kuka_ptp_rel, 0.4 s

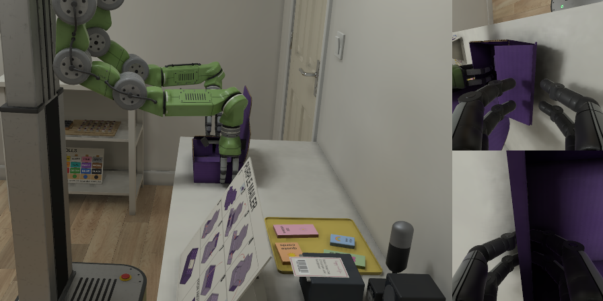R joints -12 -5 56 39 35 -109 -46, 517 -107 15, 1 0 -100, -4 100 0, 3, tips 19 -11 145, 18 8 144, -18 10 144, -18 -10 145. L joints 22 -16 57 51 90 -130 -54, 462 170 77, 6 -70 -71, -6 71 -70, 34, tips 18 25 146, 18 -25 147, -18 -25 146, -18 25 146. Torso joints 741. Base. Camera 473 -1681 689, 2 94 -34, 100 0 5

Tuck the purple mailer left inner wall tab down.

R: GRIP(0.0)
L: PTP_REL {A1 -9.12, A2 -4.12, A3 2.26, A4 6.05, A5 -8.44, A6 5.83, A7 5.07}
L: GRIP(55.9)
L: SET_thumb({thumb_x 0.0, thumb_y 6.6, thumb_z 0.0})
L: SET_index({index_x 0.0, index_y -5.6, index_z 0.0})
L: SET_middle({middle_x 0.0, middle_y -6.1, middle_z 0.0})
L: SET_ring({ring_x 0.0, ring_y 6.1, ring_z 0.0})
